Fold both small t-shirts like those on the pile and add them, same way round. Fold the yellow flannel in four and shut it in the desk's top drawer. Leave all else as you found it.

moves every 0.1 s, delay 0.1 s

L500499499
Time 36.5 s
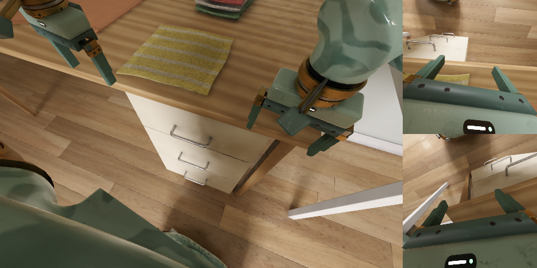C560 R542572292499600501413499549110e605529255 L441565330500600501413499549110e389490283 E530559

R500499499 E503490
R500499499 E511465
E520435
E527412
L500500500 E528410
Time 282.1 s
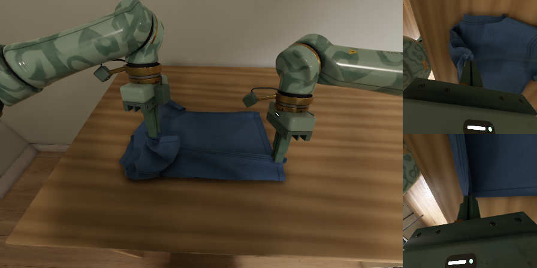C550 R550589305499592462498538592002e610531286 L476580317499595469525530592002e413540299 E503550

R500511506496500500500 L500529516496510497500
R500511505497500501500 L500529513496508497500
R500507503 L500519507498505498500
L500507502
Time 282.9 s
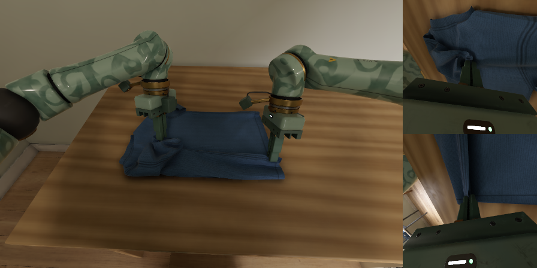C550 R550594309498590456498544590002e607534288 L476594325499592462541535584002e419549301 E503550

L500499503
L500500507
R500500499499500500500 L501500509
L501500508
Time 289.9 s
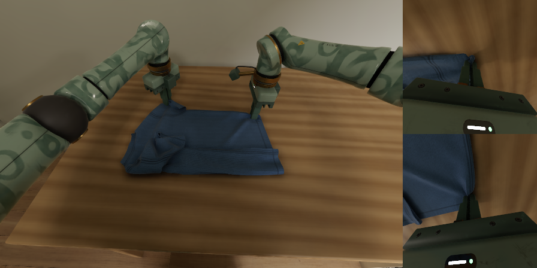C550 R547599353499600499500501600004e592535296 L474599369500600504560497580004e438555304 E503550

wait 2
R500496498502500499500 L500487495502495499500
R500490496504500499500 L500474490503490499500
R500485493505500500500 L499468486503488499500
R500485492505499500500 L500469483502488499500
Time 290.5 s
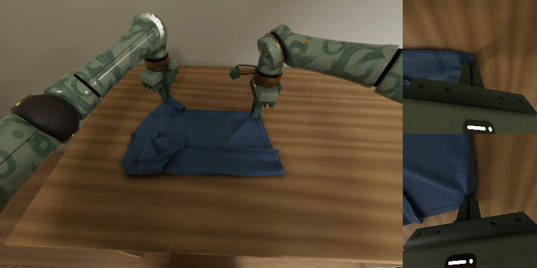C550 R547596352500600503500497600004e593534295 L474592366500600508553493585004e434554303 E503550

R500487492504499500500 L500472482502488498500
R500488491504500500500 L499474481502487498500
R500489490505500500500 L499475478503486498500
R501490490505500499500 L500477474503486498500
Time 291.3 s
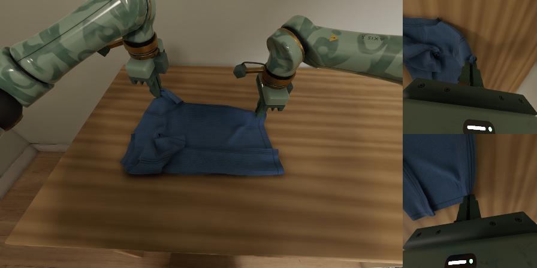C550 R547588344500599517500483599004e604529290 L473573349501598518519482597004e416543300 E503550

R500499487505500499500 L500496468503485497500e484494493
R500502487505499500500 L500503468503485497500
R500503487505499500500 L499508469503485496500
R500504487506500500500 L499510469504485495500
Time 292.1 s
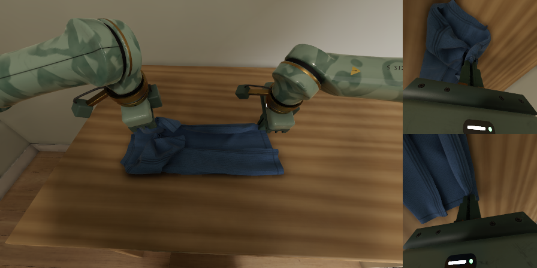C550 R547589334502595533498467595004e612530285 L473577324502595531473471592004e403541294 E503550

R500511493506500500500 L500526482504486494500
R500510493506500500500 L500526485504487495500
R500506496 L500517490502492497500
hold
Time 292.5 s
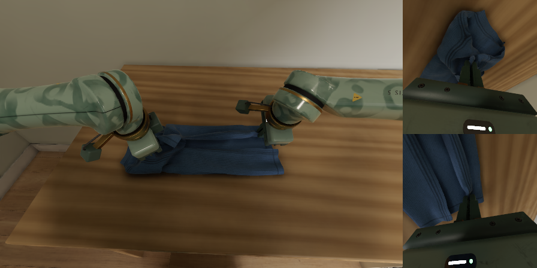C550 R547594331501591542498459591004e614533283 L474589316502593537451469582004e400547291 E503550

hold
hold
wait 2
R500500498497500500500 L501500498497499500500
R500500497493500500500 L502501497494499500500e503502502
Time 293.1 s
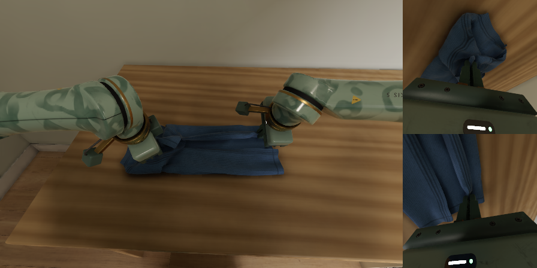C550 R547595331501591541498459591004e614533283 L473590316502593537451469581004e400547291 E503550

R500500498491500500500 L502502496492500500500
R499500498491500500500 L502502495492500500500
L501501497495500500500
hold
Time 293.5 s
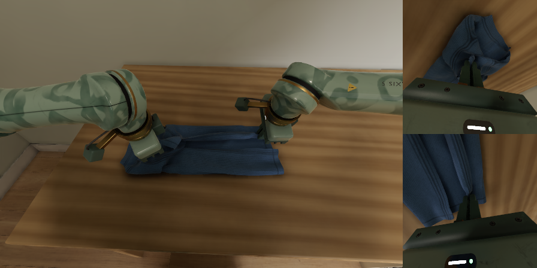C550 R547595330501595530498470595004e613533284 L474591314502596527450477584004e401548292 E503550

hold
hold
R501499498496500500524 L500499498497500500524
R500499497492500500500 L501498498494500500500
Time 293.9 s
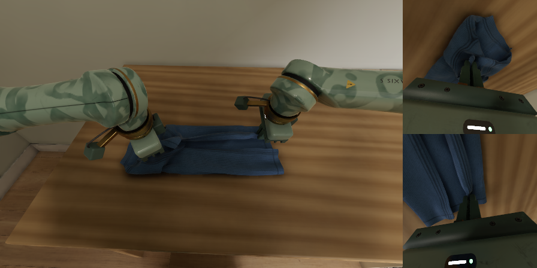C550 R547595330501596529498471596004e612532284 L474591314502597525450479584004e401548292 E503550

R500499497490500501500 L502498498493500500500
R500499498491500501500 L501499498494500501500
R500499498 L501499498496500501500
hold
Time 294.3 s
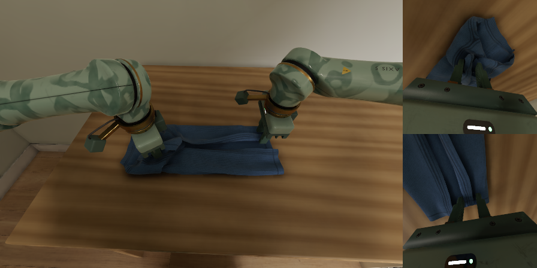C550 R547595329501599516499484599028e611532286 L475591313501599516451486586028e402546293 E503550

R500499499500500500500
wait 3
L499500500
hold
hold
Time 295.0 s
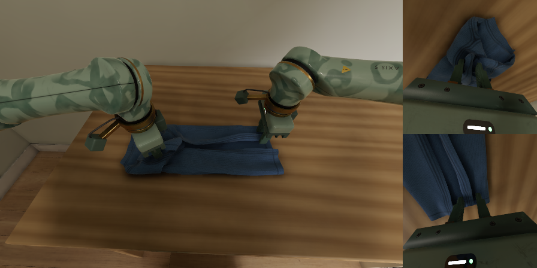C550 R547595329500599516499484599028e611532286 L475591313501599515451487586028e403546293 E503550

L500500499
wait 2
R500500495493500500500 L502499496495500500500
R499499490486500500500 L505498492489500500500
R499499486484499501500 L506498490487500500500
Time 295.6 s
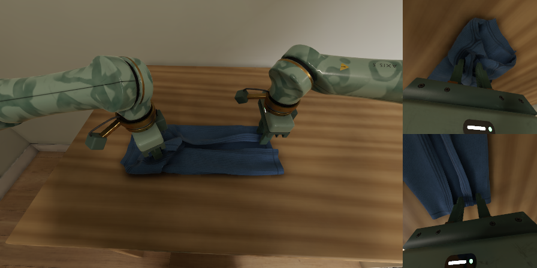C550 R547595327501600509499491600028e610532286 L475591312501599510451492587028e403546294 E503550

R499498484485500501500 L506498489489501501500
R500497483486501501500 L506496488490503501500
R500494484488502501500 L506494490492504500500
R500490486496506500500 L507489494497509500500
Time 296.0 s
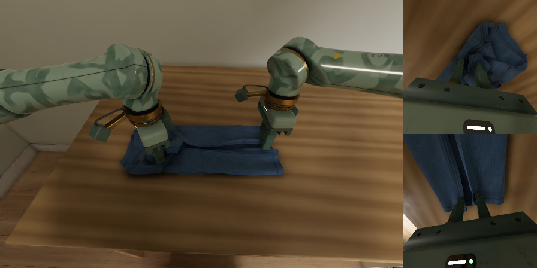C550 R547594321499599487499513599028e608531288 L478590308500600494453506588028e407543296 E503550

R500484488504511498500 L508482500502514499500
R502479489507514498500 L509476503504515499500
R501477490508514498500 L509473506504516499500
R501480492508514498500 L510477507503516499500e511492505
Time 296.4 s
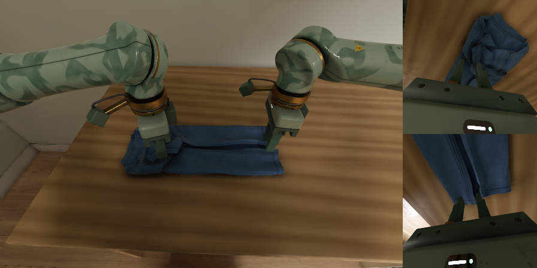C550 R547587316499600492516508598028e611529285 L482582308500600496471504596028e410539298 E503550

R500484493507514499500 L510483508503516499500
R501490494506514500500 L512490508502516499500
R501494494505513501500 L513495508500516499500
R500496494504513501500 L513497508499516499500
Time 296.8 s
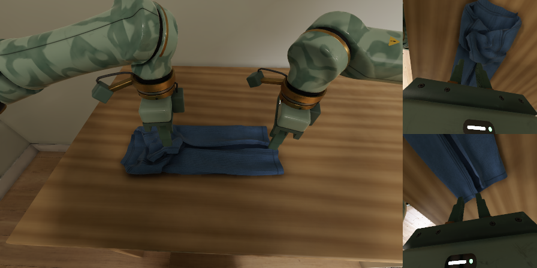C550 R548581313499600503536498593028e614526282 L486575312501600499495501600028e415537300 E503550

R500496494504513501500 L514497508500516500500
R500496494504513501500 L515497508500516500500
R501496494504512502500 L516497509499516499500
R501497494505512501500 L516498510499516499500
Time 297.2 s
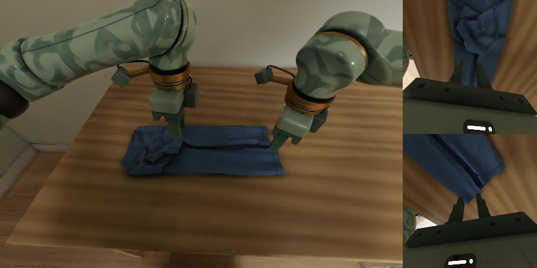C550 R548580311498600509553494584028e616527281 L492574315500600497519503598028e422538303 E503550

R500497494505513501500 L517498510500516499500
R500497495504513501500 L518498511500516499500
R500498496504513502500 L519498511500516499500
R500499496505513502500 L520499511500516499500e523500503
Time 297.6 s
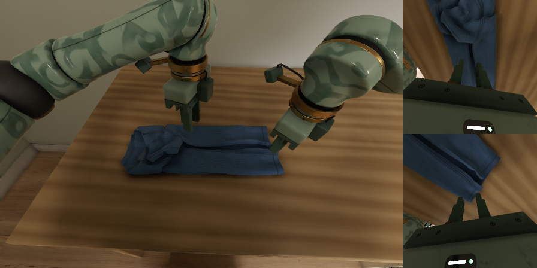C550 R548579309499599516569490572028e618527279 L500574320501600495542504591028e431540305 E503550

R500499496505513501500 L521499512500517499500e524497503
R500498497504513501500 L522498513500516500500e526496502
R500499497504512501500 L521499513500515500500e525499500
L513499508500509499500
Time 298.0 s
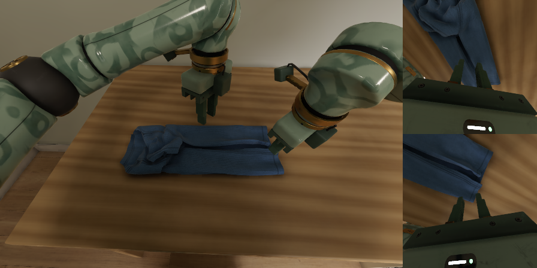C550 R548578308500597522582487556028e619528278 L509573325499600494563505578028e442539306 E503550

R500500499501502500500
hold
hold
R500499499 L500499499500500500500 B500499500
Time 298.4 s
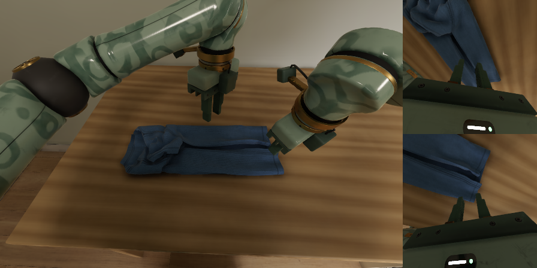C550 R548578308501597524584486553028e619528279 L511573327500600494567504574028e446539306 E503550

B500491501
B500480502
B500472503
B500475502
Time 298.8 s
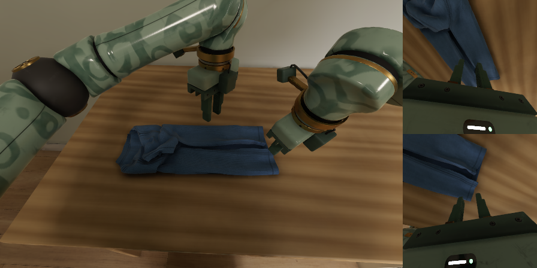C550 R548578307501597524584486553028e617528279 L511573327500600494567504574028e444539306 E503550

B500487501
hold
hold
hold
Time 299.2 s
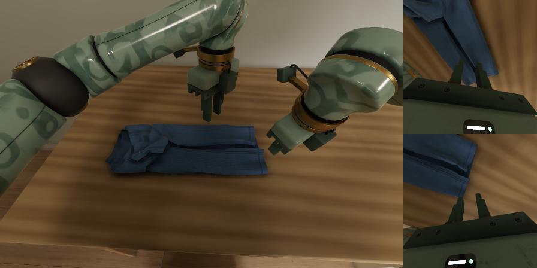C550 R548578307501597524584486553028e619528278 L511573327500600494567505574028e446539306 E503550

hold
hold
hold
R498500499501504501514 L509500502500506500514
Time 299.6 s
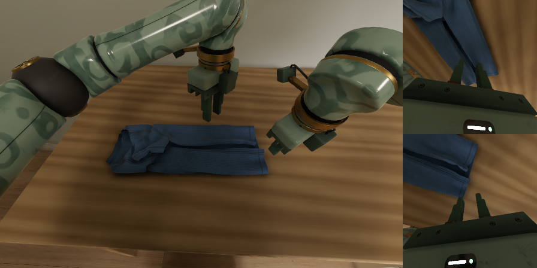C550 R548578307501597524584486553028e619528279 L511573327500600494567505574028e446539306 E503550

R496501498503508502500 L518501505500513499500
R496502498503510503500 L521502506500516499500e522500498
R495502498503510503500 L519503505500515499500
R495503498503510503500 L519504505500515498500
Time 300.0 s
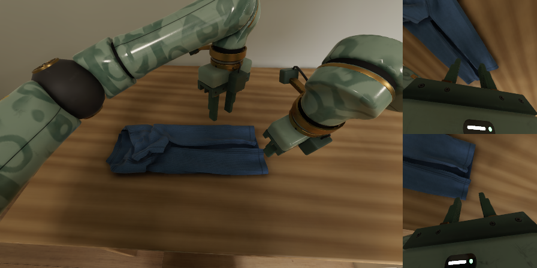C550 R546579307500596527590488542042e618529279 L518574329500600493579505561042e452539305 E503550

R495504498503510503500 L519506505501515498500
R496505498503509503500 L518507505501515499500e521505495
R496505498503509503500 L517507505501516499500e520502495
R496506498503510503500 L516508504500516498500e520504494
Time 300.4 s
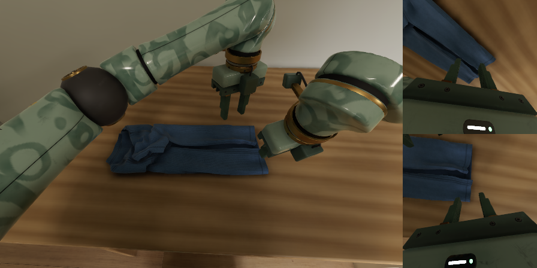C550 R545581306500595531595490529042e617531281 L526577331499600493591503541042e462542303 E503550

R495506499503510502500 L516509504500515498500e520506493
R495506499503510502500 L515509504501515499500e519504493
R495507499503509503500 L514510504501514499500e517501494
R496509499502509503500 L514513504501512499500
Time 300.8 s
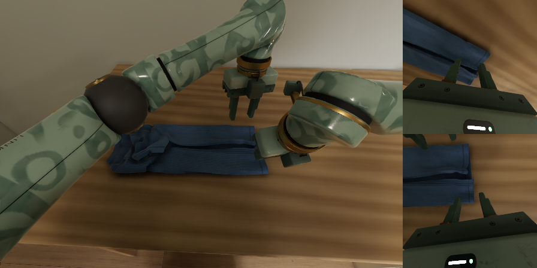C550 R543584306502594535599493514042e615534283 L532581333500600493598502519042e471543301 E503550

R496510499502508503500 L513515503501511499500
R496512499501508503500 L512518503500511499500
R496512499501507503500 L510518503500510499500
R497508499501504502500 L506512501501506499500
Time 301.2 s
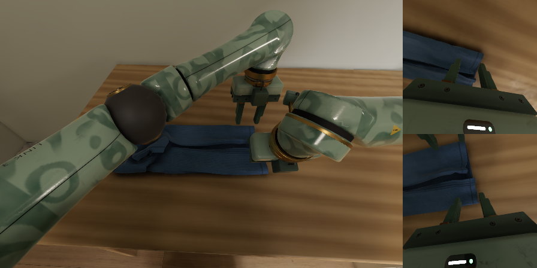C550 R541588306502593537600497503042e613538284 L537588334499600492600501504042e479545297 E503550

L502504500
hold
hold
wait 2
L500499500
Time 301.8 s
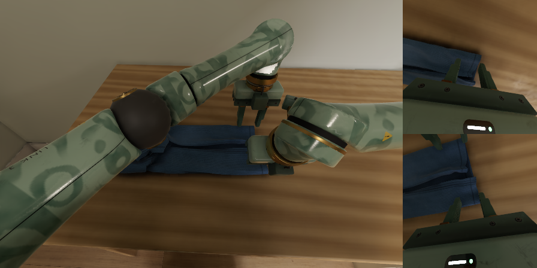C550 R540590306501593538600499499042e612539285 L539591335500600493600500499042e481546296 E503550

hold
hold
hold
R501506499 L502505498
R502512499 L504511496
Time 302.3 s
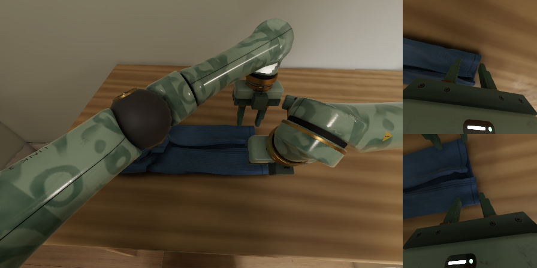C550 R540590306501593538600499499042e612539285 L539591335500600493600500499042e481546296 E503550

R501514500 L504514497
R500512500 L502513498
R500511499 L500511499
R500509499 L500509499
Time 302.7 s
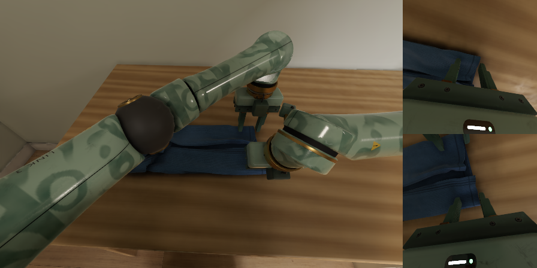C550 R541595306501593538600499499042e613543284 L540596334500600493600500499042e482549295 E503550

R500505500 L500505499
hold
hold
R500503499499500499491 L500501500500500500491
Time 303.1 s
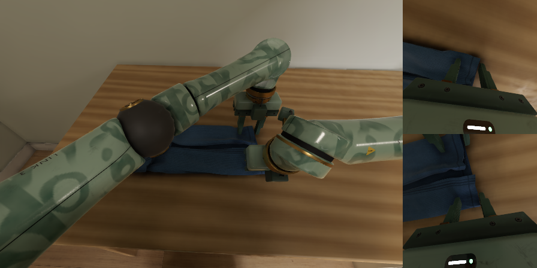C550 R541598306501592538600499499041e613544284 L540599334500600493600500499042e482550295 E503550

hold
R501503499499500499491
L500500500500500499491
R501503500500501499491
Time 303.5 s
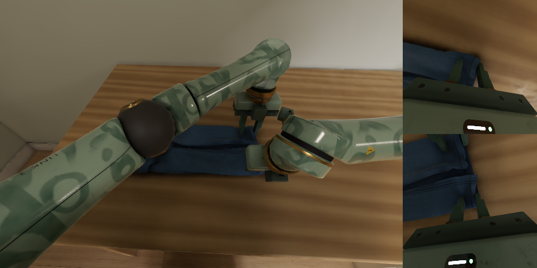C550 R541598306501593538600499499026e613544284 L540599334499600493600501499033e482550295 E503550

R501503500 L500500500500500500491
R501503500499500499492
L501501500500500500493
R501503500500500500496
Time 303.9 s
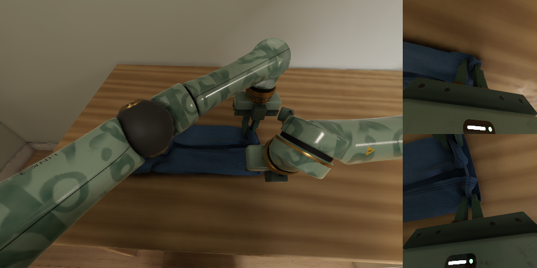C550 R541598306501593538600499499010e613544284 L540599334500600493600500499015e482550295 E503550

L500500500500500500497
R501503499499500499497
R501503499499500499500
hold
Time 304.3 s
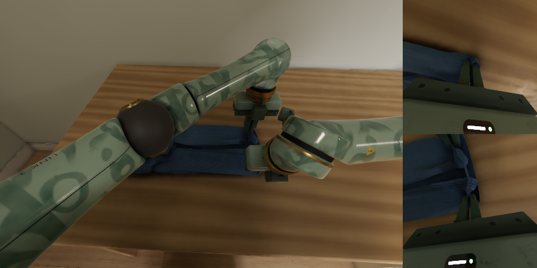C550 R541598306501593538600499499005e613544284 L540599334500600493600500499004e482550295 E503550

L500500500500500500497
hold
hold
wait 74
R496488500 L495486500499500499500
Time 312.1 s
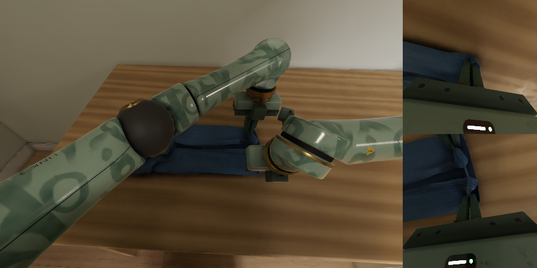C550 R541598306501592538600499499005e613544284 L540599334500600493600500499004e482550295 E503550

R492474500 L491471500499500497500
R487466500500500500500 L487464499
R485466500 L485467498500500497500
R485467500 L484469499499500497500
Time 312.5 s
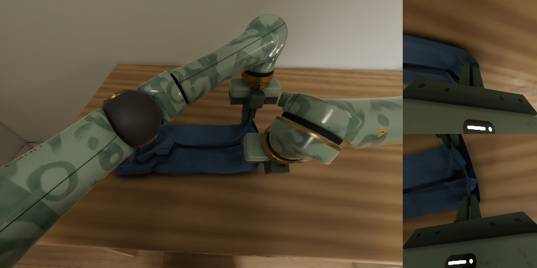C550 R537587306501593538600499499005e610539287 L536587334503600493600497499004e476548298 E503550

R483470500500500501500 L482471499499500497500
R481472500 L481471499499500498500
R479473500 L479472499499500498500
R476474501 L476474499499500497500
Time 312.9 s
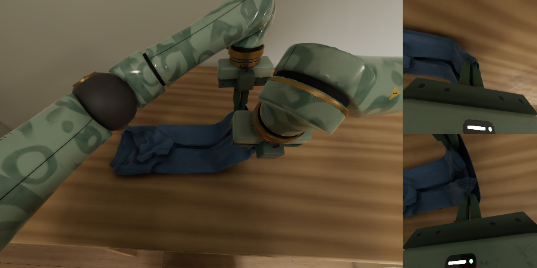C550 R529574306500593537600500499005e602530291 L528574334507599493600493499004e466543302 E503550

R474475501 L473476500500500497500
R472478500500500501500 L472478500499500497500
R471480500 L471480499499500497500
R470482501501500501500 L470482499499500497500
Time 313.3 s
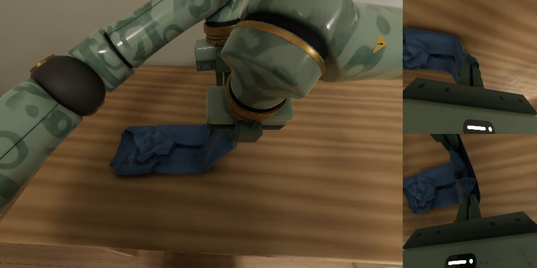C550 R518564306500593537600501499005e591523295 L517564334512599493599488499004e453538305 E503550

R468483501 L468483500499500497500e465489501
R467487500 L467487500499500497500e463489499
R467492500500500501500 L467492500500500497500
R466498500 L466498500500500497500
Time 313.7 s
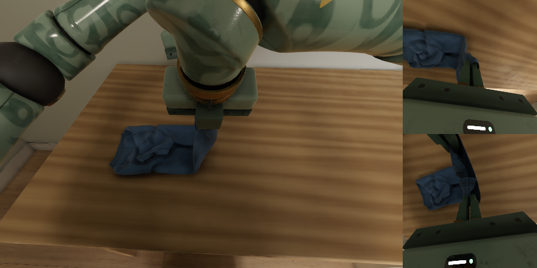C550 R504557306500593537600501499005e577517297 L503558334516598492599483499004e438534305 E503550

R465504501 L466504500499500497500
R466508501501500502500 L467509500499500497500
R467511500 L467511500500500497500
R468514500 L468513499500500497500
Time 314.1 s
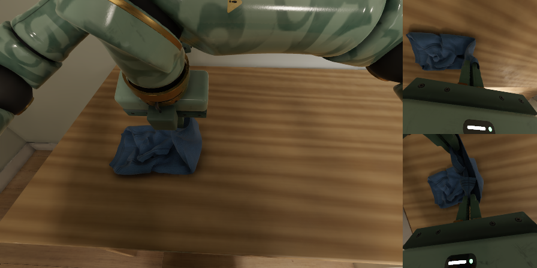C550 R490560306498593538600503498005e563517298 L489560335521597492598479499004e424537303 E503550

R468516500 L469516499499500497500
R471519500500499501500 L471519500499500496500
R473521500e478511498 L474521500500500496500
R476523500500500502500e481511498 L477523500500500497500
